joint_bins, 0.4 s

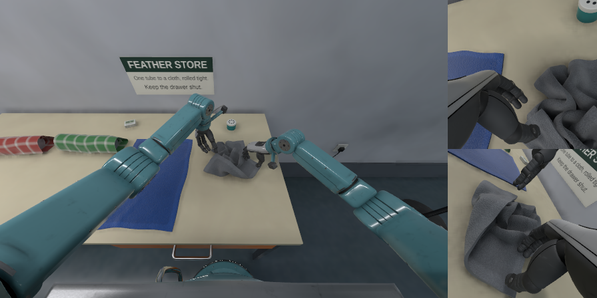R joints 45 29 -48 87 52 -59 -9, 542 -126 833, 1 1 -100, 69 72 1, 42, tips 15 18 124, 21 76 125, 4 75 125. L joints 65 -2 -42 50 29 -98 80, 574 57 875, -35 -39 -85, -56 -64 53, 43, tips 16 -18 124, 21 -76 125, 4 -76 125. Torso joints 320. Base. Head 0 49. Camera 142 0 1373, 66 0 -75, 0 -100 0

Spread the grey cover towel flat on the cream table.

127 127 128 125 128 131 126 113 128 128 128 128 128 128 128 128 128 126 128 118 127 135 135 135 114 128 128 128 128 128 128 128 128 128 127 128 128 128 128 128
